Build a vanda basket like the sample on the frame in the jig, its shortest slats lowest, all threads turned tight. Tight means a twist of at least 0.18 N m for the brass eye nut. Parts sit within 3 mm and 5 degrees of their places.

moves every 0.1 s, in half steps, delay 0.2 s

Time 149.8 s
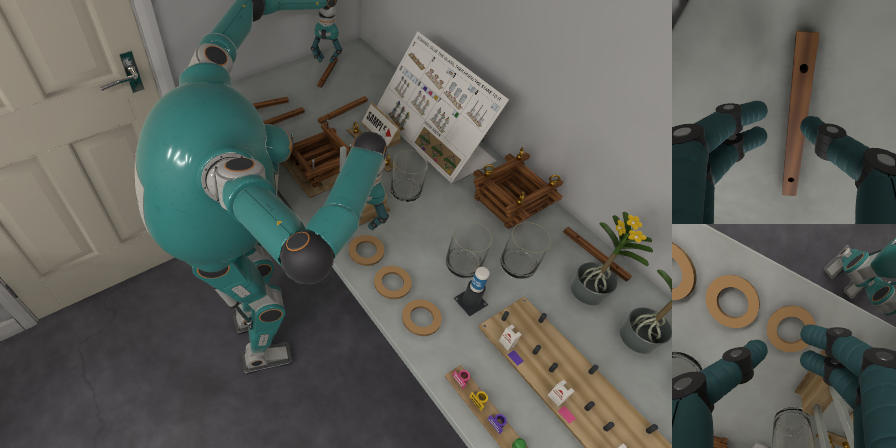C551 R515745452500600500412500548025t500478646i512521647m488520646e484688384 L492784683500600500595500468026t500522645i512479646m488479646e431711642

L501504493
L504508487
L507518482500502500500
L510526482
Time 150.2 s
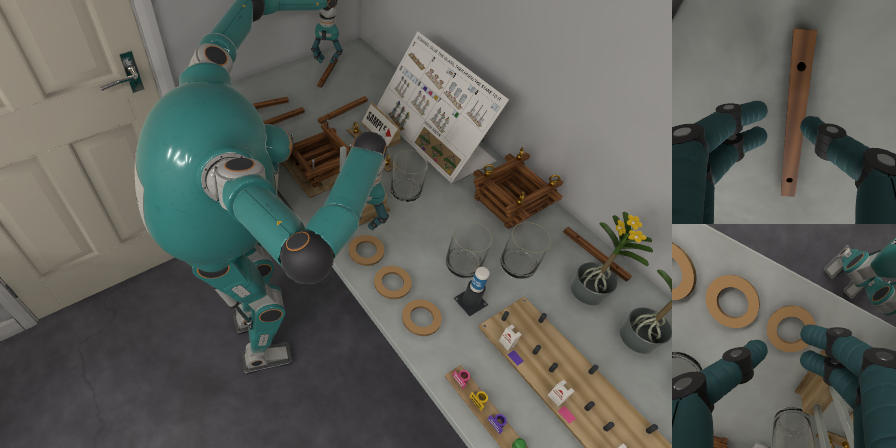C551 R515745452500600500412500548025t500478646i512521647m488520646e484688384 L492785682500600500595500468026t500522645i512479646m488479646e431711642

L507528487
L503526494
L500520500
L499514501
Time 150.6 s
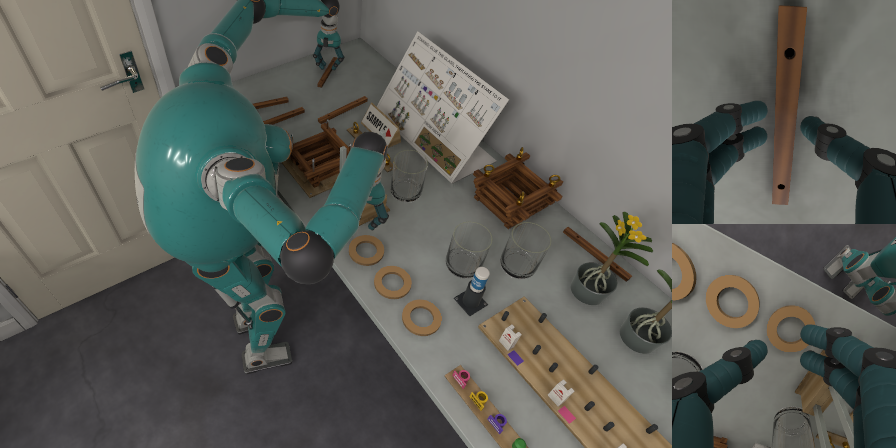C551 R515745452500600500412500548025t500478646i512521647m488520646e484688384 L494790679500600500594500467026t500522645i512479646m488479646e432713642

hold
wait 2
Lt500496500i500504500m500504500
hold
Li500504500m500504500
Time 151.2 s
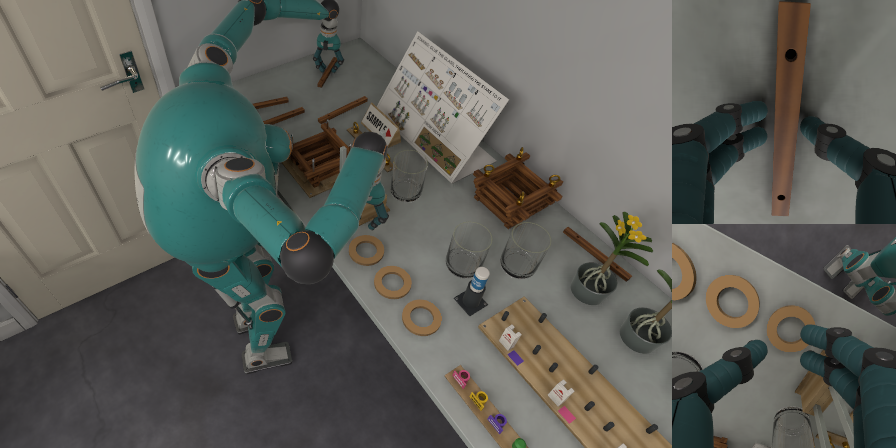C551 R515745452500600500412500548025t500478646i512521647m488520646e484688384 L494792679500600500595500467024t500521645i512480646m488480646e432714642

Lt500496500i500504500m500504500
Li500504500m500504500
Lt500496500i500504500m500504500
Lt500496499i500503499m500503499
Lt500486494i500510496m500510496
Lt500477488i500518492m500518492
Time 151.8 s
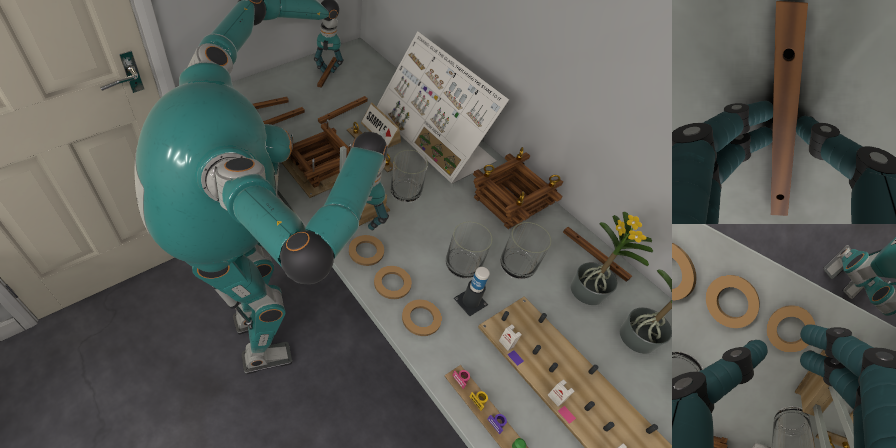C551 R515745452500600500412500548025t500478646i512521647m488520646e484688384 L494792679500600500595500467015t500517646i512485647m488485647e432714642

Lt500475486i500519491m500519491
Lt500475487i500520491m500520491
hold
Lt500476488
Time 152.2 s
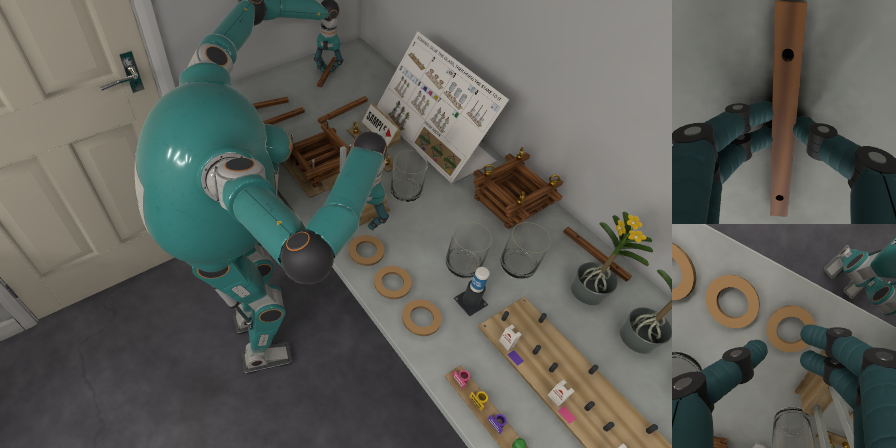C551 R515745452500600500412500548025t500478646i512521647m488520646e484688384 L494792679500600500595500467012t500515644i512486646m488486646e432714642

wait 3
L501492499
L501480499
L500468500
L499462499
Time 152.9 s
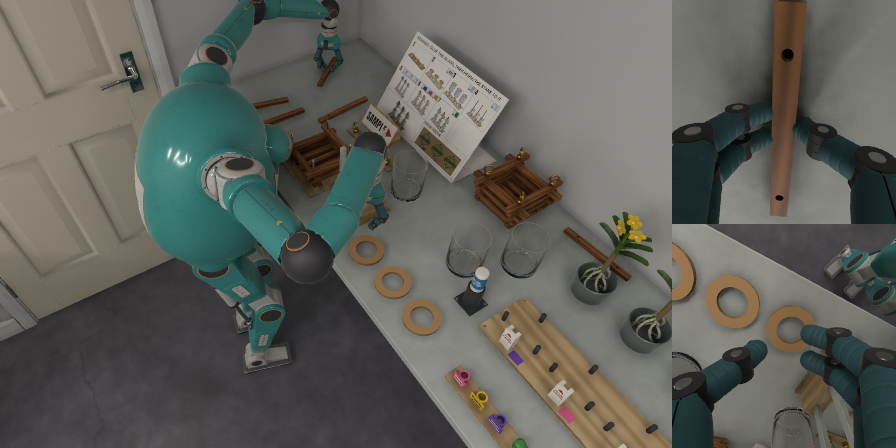C551 R515745452500600500412500548025t500478646i512521647m488520646e484688384 L494790679500600500594500467012t500514644i512486646m488486646e432713642

L499464487500506500500
L497472469500516500500
L495476446500526500500
L493476422500536500500
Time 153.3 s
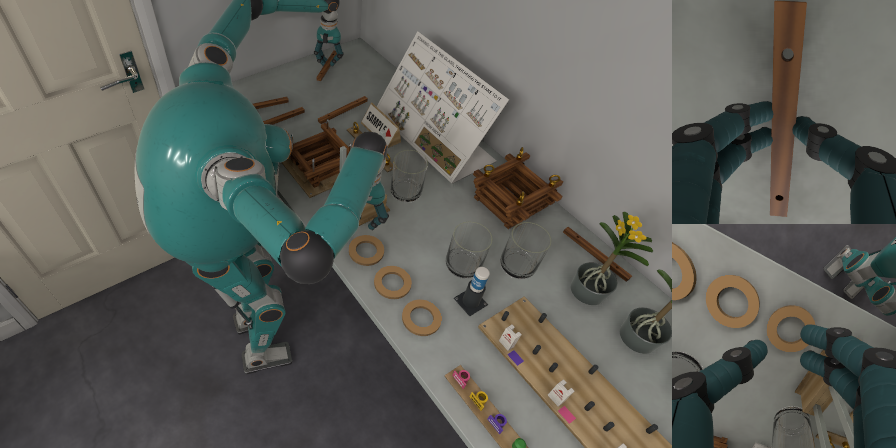C551 R515745452500600500412500548025t500478646i512521647m488520646e484688384 L493783676500600500593500462012t500514644i512486646m488486646e428709643

L492476404499546501500
L491474391499552501500
L492472384497554500500
L491472383497556500500e480472497
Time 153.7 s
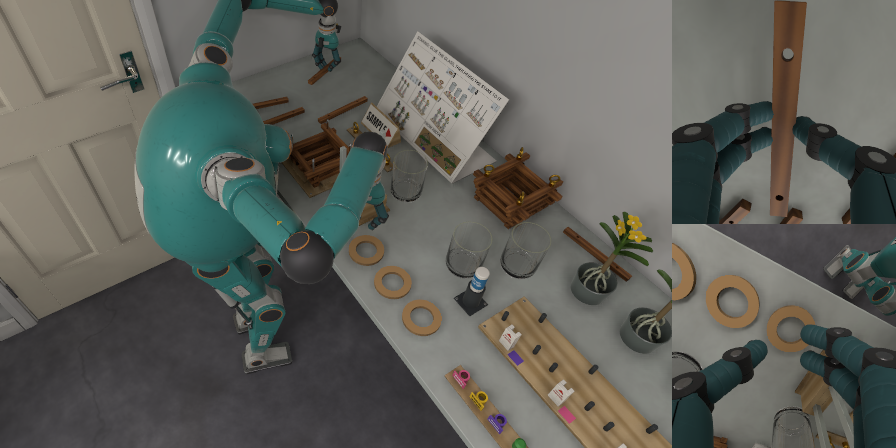C551 R515745452500600500412500548025t500478646i512521647m488520646e484688384 L491778656500600501575501434012t500514644i512486646m488486646e420703644

L490472381499556501500
L490472381499556501500
L491474380499556501500
L492472381497556500500
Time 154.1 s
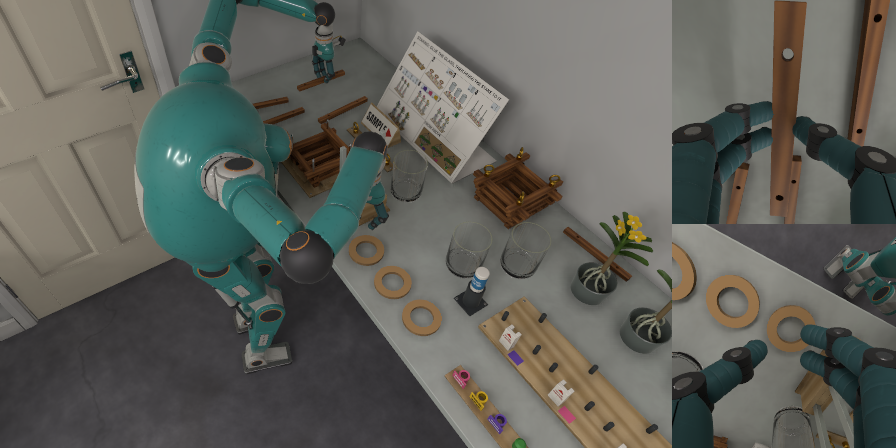C551 R515745452500600500412500548025t500478646i512521647m488520646e484688384 L489772630500600501542501409012t500514644i512486646m488486646e417698643

L491472380496556501500
L490472381497554503500
L491472380499554501500
L491472380499556501500e564494488
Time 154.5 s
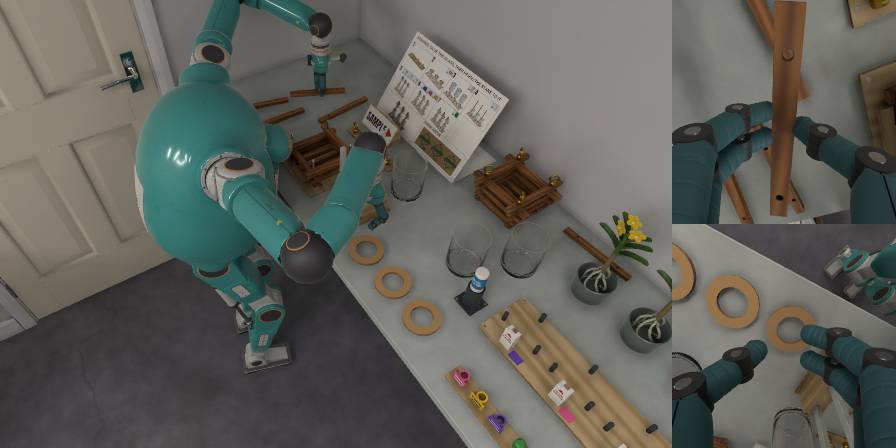C551 R515745452500600500412500548025t500478646i512521647m488520646e484688384 L486765604500600501501501400012t500514644i512486646m488486646e423698642

L491472380499556501500
L490472381499556501500
L490472381497554500500
L490472381497554500500
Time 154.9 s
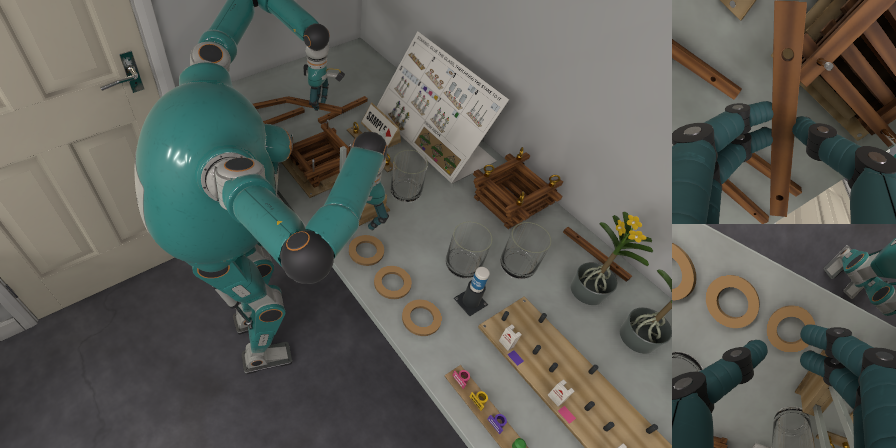C551 R515745452500600500412500548025t500478646i512521647m488520646e484688384 L483760578500600501460501408012t500514644i512486646m488486646e439697638

L490474381499554501500e604492440
L491480388500552500500e598486429
L491492402499546501500
L492508424499536501500
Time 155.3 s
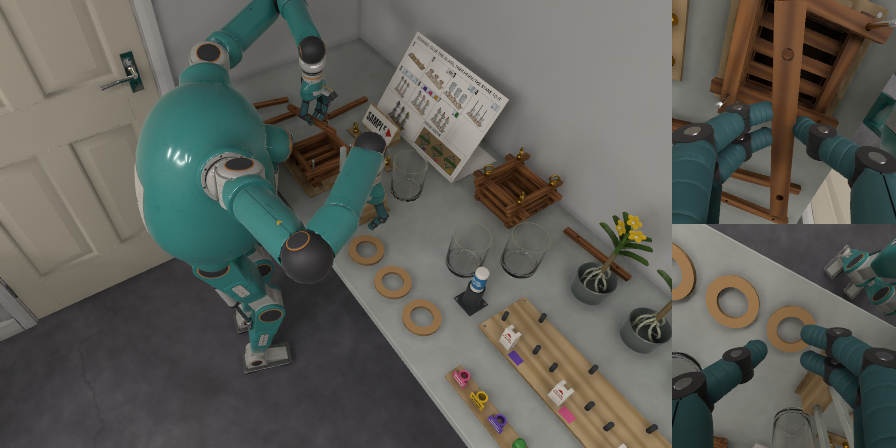C551 R515745452500600500412500548025t500478646i512521647m488520646e484688384 L481754554500600501427501432012t500514644i512486646m488486646e461696625

L495522449497522500500
L497528475499512499500
L499524493t500477488i500521490m500521490
hold
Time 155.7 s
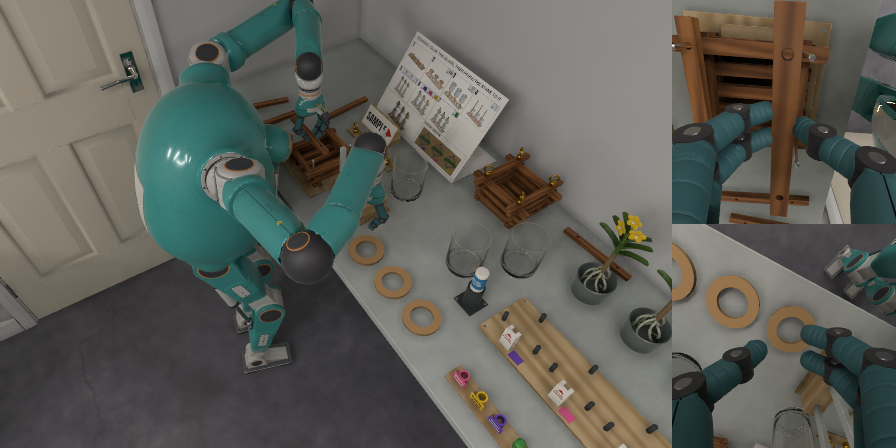C551 R515745452500600500412500548025t500478646i512521647m488520646e484688384 L479758542500600501415500447012t500514644i512486646m488486646e472698616

L500502500
hold
hold
L494502500
L487506498501500499500
